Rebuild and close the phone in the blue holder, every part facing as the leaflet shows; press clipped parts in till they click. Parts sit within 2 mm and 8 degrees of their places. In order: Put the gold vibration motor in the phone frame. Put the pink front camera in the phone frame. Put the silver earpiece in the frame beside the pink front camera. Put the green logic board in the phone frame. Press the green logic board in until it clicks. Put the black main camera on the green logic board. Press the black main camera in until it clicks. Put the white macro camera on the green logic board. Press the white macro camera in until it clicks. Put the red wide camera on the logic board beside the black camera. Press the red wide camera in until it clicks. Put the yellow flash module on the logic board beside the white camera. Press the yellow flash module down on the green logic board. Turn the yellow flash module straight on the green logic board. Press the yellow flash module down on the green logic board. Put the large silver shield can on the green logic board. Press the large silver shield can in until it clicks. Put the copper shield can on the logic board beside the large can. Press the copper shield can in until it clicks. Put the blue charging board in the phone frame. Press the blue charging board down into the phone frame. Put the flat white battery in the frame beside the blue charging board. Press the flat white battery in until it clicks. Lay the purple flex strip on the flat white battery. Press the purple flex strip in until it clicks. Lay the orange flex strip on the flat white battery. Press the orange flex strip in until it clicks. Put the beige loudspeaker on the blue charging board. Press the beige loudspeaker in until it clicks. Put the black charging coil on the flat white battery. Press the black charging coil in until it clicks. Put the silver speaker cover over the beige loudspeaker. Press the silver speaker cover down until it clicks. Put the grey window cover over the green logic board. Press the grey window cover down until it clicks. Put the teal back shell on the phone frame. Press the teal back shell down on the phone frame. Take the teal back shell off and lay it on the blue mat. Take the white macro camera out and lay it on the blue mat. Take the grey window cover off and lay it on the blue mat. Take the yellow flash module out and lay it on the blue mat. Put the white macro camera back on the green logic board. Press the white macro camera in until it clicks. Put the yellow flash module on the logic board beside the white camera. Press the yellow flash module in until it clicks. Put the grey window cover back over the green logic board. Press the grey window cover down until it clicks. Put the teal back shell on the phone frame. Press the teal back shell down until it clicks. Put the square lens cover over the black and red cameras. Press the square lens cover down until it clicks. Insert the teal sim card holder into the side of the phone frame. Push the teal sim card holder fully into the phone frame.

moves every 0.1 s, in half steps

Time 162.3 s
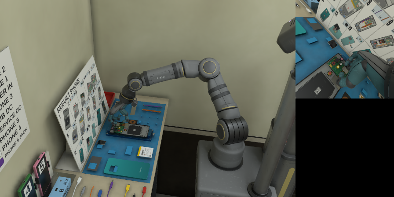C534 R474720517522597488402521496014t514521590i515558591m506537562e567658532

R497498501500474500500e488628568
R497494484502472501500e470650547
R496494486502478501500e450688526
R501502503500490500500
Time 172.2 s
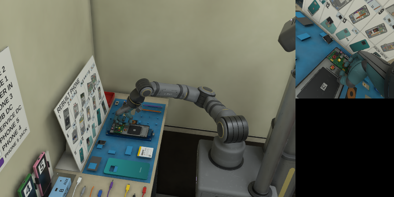C534 R478724520509599486403512519006t515526591i515551588m505536562e570701546

R505526497i499503505
R505516497i499503506
R503504499i499504506
R501496498i499504506
R501488498i499504505
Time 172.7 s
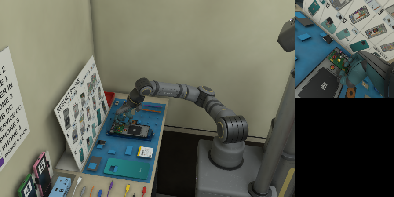C534 R478723520511598486403513519006t515526591i515552592m505536562e570700546

R500482500e490496497
R500478500i499503502e492494499
R500482500i500499498
Ri500497497
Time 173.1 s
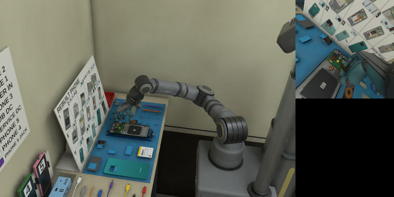C534 R478720519512598486403515519008t515526591i514555595m505536562e569699545

hold
hold
Ri500499499
hold
hold
R498500499
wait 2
R499500502
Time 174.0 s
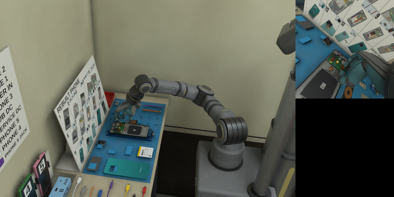C534 R478720519512598486403515519006t515526591i515553592m505536562e569698545

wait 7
Re527430502
hold
hold
R499500516499502502500t500496500i500504500
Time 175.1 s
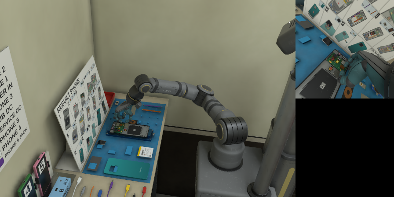C534 R478720520512598486403515519007t515526591i515553592m505536562e569698545

R498500537501502504500t499494500i499506500
R495500568500502506500
R494502590501500509500
R492504607501502509500e520514504
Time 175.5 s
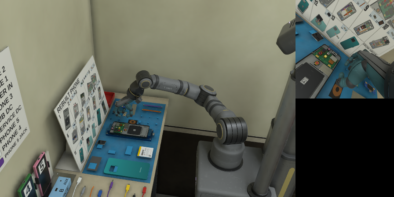C534 R477720532508599486403511520015t514520591i514559592m505536562e572699546

R492506613503502509500e516516503
R492508613503502509500e510516501
R491512611503502511500
R491514598503502509500
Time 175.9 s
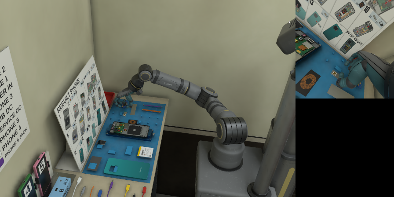C534 R476722552502599487402505521015t514520591i514559592m505536562e574702547

R494516582502502507500
R496516556503502505500
R498514531e508490502
R498510514e511476504
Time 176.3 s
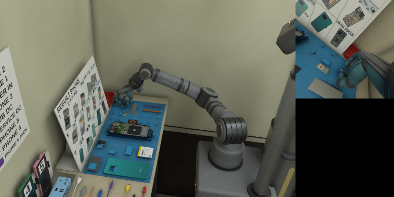C534 R475724562499599487402502522015t514520591i514559592m505536562e574702547

R499506508e513466504
Re511472504
R499502502
Re506488500
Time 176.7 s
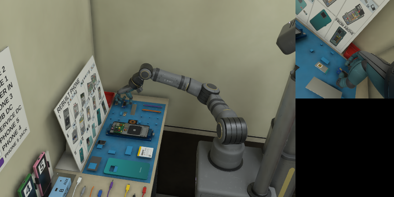C534 R475725563499599488402502522015t514520591i514559592m505536562e575697547

Re506488500
R500500500
hold
hold
R499506497
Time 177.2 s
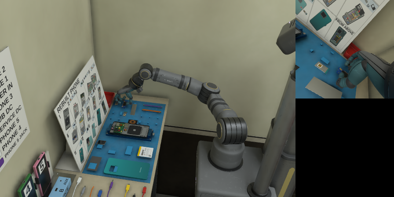C534 R475725563499599488402502522015t514520591i514559592m505536562e576696547

R499514497501500503500
R499518497
R500516500e506500502
R498512499
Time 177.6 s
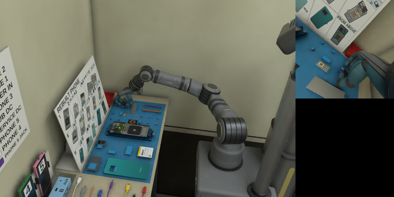C534 R475728562498599488402501522015t514520591i514559592m505536562e577697547

R498508499
hold
R501502498
Rt501503500i501497500
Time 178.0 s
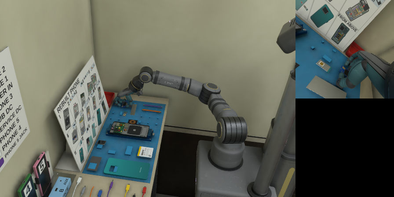C534 R474729562498599488402501522015t514520591i514559592m505536562e577697547

R500500500t501505500i501495500
Ri501495500
Ri500495500
hold
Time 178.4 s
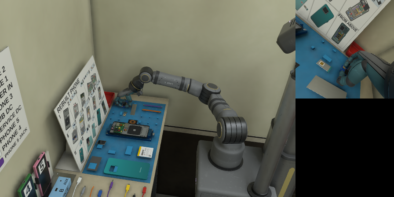C534 R475729562498599488402501522008t515525591i515554592m505536562e577697547

Ri500499500
Rt500499499i501497499
Rt500501498i501496498m501500498
Rm501500497
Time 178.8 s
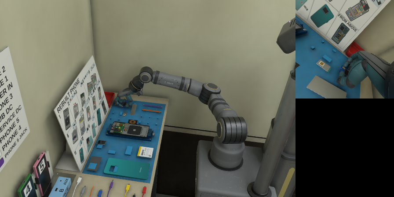C534 R475729562498599488402501522008t514524590i515552592m505536561e577697547

R500496500t500504498i500496498
R501490498m500500497
R502476492m500500497
R508464482t500503499
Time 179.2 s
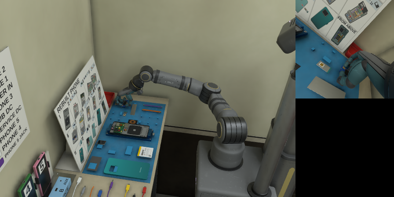C534 R475727562498599488402500522008t515524590i515552592m506537557e577696547

R519454456i501495498m500500497
R531454430
R541460408
R546470399
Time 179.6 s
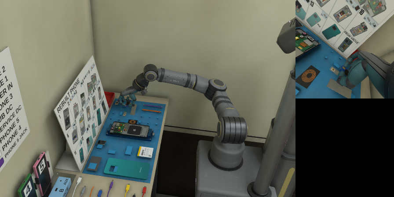C534 R480719549498599489402500522008t515524591i515552592m506537555e583692548

R548480394
R548488392
R549494390497500497500
R549498390e530488497
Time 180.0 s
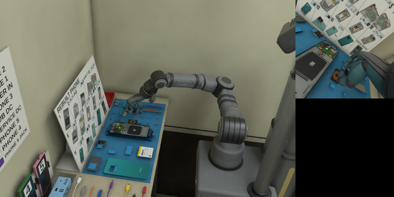C534 R489717530498599489403501522008t515524591i515552592m506537555e591688548

R549504390e524492497
R548512394e520494498
R541518406e511496499
R534522423
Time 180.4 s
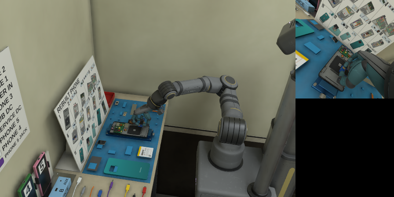C534 R498719511498599488403501522008t515524591i515552592m506537555e594686547

R523524449
R514522471
R504516487
R502510494
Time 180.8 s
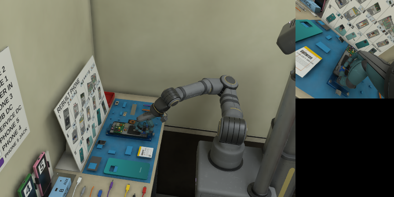C534 R500723506499599488403501522008t515524591i515552592m506537555e595686547

hold
R500502500
hold
hold
R498500499
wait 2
R498502499498498499500
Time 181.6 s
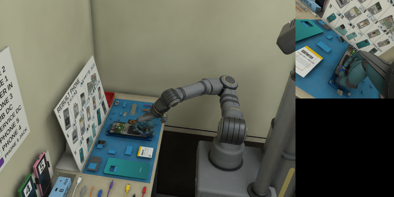C534 R500723506499599488403501522008t515524591i515552592m506537555e594686547

R498504499496496499500
R498506499496494499500
R498506499496494499500
R498506499496496499500
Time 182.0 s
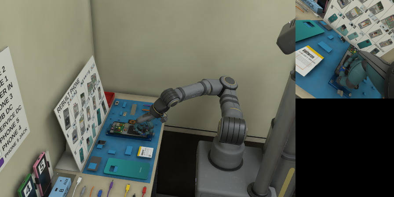C534 R500724505500599486402502520008t515524591i515552592m506537555e595688548

R498506499
hold
hold
R500502500
R500500500
